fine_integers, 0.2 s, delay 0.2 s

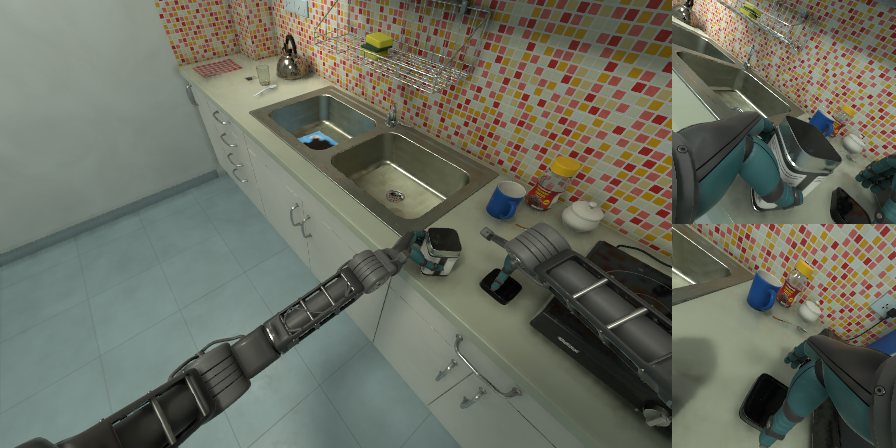R 744 -171 57, -1 0 -100, 90 -44 -1, 96, tips 15 -11 123, 21 105 125, 4 104 126, -13 105 122. L 723 4 53, 39 -82 -42, -90 -43 0, 69, tips 15 -5 124, 21 -89 125, 4 -89 125, -12 -89 121. Camera 230 36 639, 59 31 -75, 46 -89 0
74383,-17085,5740,-26611,-16636,80,9600,1487,-1109,12336,2103,10470,12454,423,10447,12565,-1257,10489,12164,72272,363,5331,18990,-12022,12162,6879,1498,-517,12445,2081,-8861,12539,377,-8931,12515,-1248,-8920,12139

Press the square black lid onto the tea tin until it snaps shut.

74413,-17131,2585,-26673,-16533,87,9600,1498,-1082,12324,2095,10443,12470,429,10467,12563,-1249,10428,12189,72276,382,5333,18988,-12013,12160,5362,1507,-2323,12347,2052,-7916,12537,385,-8494,12459,-1216,-8641,12147
